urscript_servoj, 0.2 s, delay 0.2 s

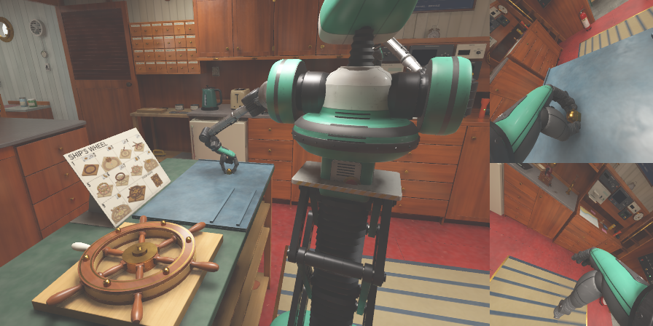R joints 91 0 -46 61 36 -101 40, 596 14 471, 0 0 -100, 100 0 0, 96, tips 15 -12 123, 21 106 124, 4 106 125, -13 107 122, -28 104 102. L joints 78 34 130 53 103 87 36, 331 595 24, 0 0 -100, -67 75 0, 22, tips 15 -28 124, 24 -65 125, 6 -66 125, -10 -40 60, -21 -39 55. Torso joints 375. Base. Camera -876 -70 558, 85 40 -34, 42 -91 -2
servoj([1.5874, 0.0002, -0.8093, 1.0732, 0.6292, -1.7676, 0.7063]) # right
rq_move(0) # right
set_thumb([0.015, -0.012, 0.123]) # right
set_index([0.021, 0.106, 0.124]) # right
set_middle([0.004, 0.106, 0.125]) # right
set_ring([-0.013, 0.107, 0.122]) # right
set_little([-0.028, 0.104, 0.102]) # right
servoj([1.3671, 0.5986, 2.2707, 0.9329, 1.7992, 1.5128, 0.6226]) # left
rq_move(196) # left
set_thumb([0.015, -0.028, 0.124]) # left
set_index([0.024, -0.065, 0.125]) # left
set_middle([0.006, -0.066, 0.125]) # left
set_ring([-0.010, -0.040, 0.060]) # left
set_little([-0.021, -0.039, 0.055]) # left
set_torso([0.375])
set_base([0.000, 0.000, 0.0000])

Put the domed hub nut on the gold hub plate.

servoj([1.5871, 0.0008, -0.8091, 1.0741, 0.6294, -1.7678, 0.7063]) # right
servoj([1.3960, 0.5888, 2.2520, 0.9646, 1.7915, 1.5237, 0.6158]) # left
rq_move(234) # left
set_thumb([0.016, -0.042, 0.121]) # left
set_index([0.023, -0.058, 0.123]) # left
set_middle([0.006, -0.059, 0.123]) # left
set_ring([-0.010, -0.040, 0.058]) # left
set_little([-0.021, -0.040, 0.052]) # left
